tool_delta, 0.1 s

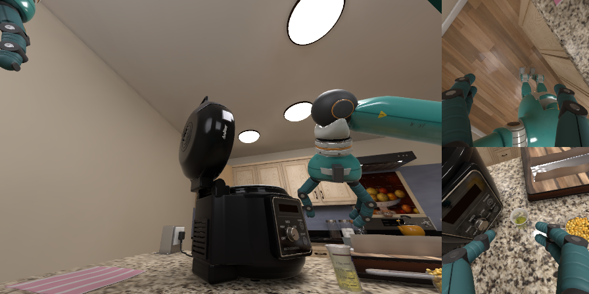R 254 -25 367, 16 74 65, 90 16 -40, 67, tips 0 -43 145, 12 41 147, -12 41 147. L -340 -191 82, 0 100 0, 90 0 43, 126, tips 0 75 145, 12 -74 147, -12 -74 147. Camera 1052, 0 -48 88, 100 0 0

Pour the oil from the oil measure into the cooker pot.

R498518531512503468502t500499500i500501500m500501500 L500500500500500500500
